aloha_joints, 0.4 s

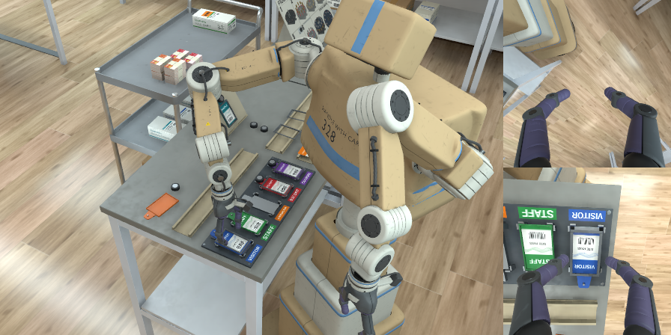R joints 85 22 -110 96 -62 -2 133, 352 -151 61, -7 14 -99, 87 50 1, 57, tips 0 -37 147, 0 36 147. L joints 138 -17 146 126 36 18 73, 324 333 226, 0 0 -100, 22 98 0, 53, tips 0 35 146, 0 -35 147. Torso joints 624. Base. Camera 822 740 1204, -39 -64 -66, -85 52 0
[2.415, -0.298, 2.552, 2.199, 0.624, 0.322, 1.274, 0.42, 0.000, 0.035, 0.146, 0.000, -0.035, 0.147, 1.477, 0.387, -1.921, 1.674, -1.078, -0.028, 2.319, 0.45, 0.000, -0.037, 0.147, 0.000, 0.036, 0.147, 0.624, 0.000, 0.000, 0.000]

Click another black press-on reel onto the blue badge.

[2.415, -0.298, 2.552, 2.200, 0.624, 0.322, 1.274, 0.42, 0.000, 0.035, 0.146, 0.000, -0.035, 0.147, 1.484, 0.458, -1.919, 1.713, -1.083, -0.041, 2.327, 0.36, 0.000, -0.031, 0.147, 0.000, 0.031, 0.147, 0.624, 0.000, 0.000, -0.001]
